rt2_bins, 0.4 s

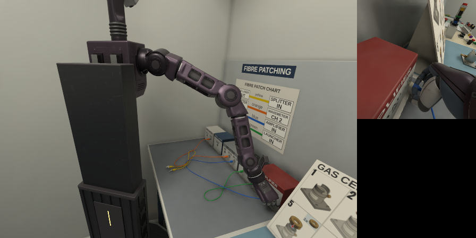R -12 -657 40, 35 -30 -89, -84 -52 -16, 2, tips 16 28 90, 16 47 92, 6 38 53, -8 36 47, -18 35 43. Base. Camera -603 -404 576, 92 21 -34, 23 -97 1

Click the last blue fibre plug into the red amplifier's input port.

0 128 128 128 128 128 128 207 127 122 129 127 139 127 128 126 133 128 127 131 128 127 131 128 128 128
